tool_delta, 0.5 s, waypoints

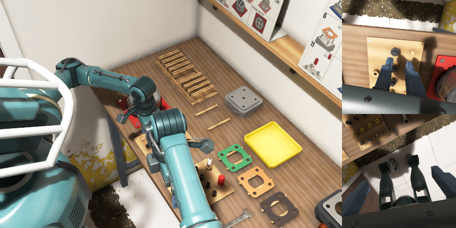R -9 760 454, 0 100 0, 32 0 -95, 110. L -85 968 764, 0 100 0, -40 0 92, 22. Base. Camera 1047, 0 75 66, 100 0 0

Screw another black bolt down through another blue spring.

R500500500 L502490540501500484500 B500500500
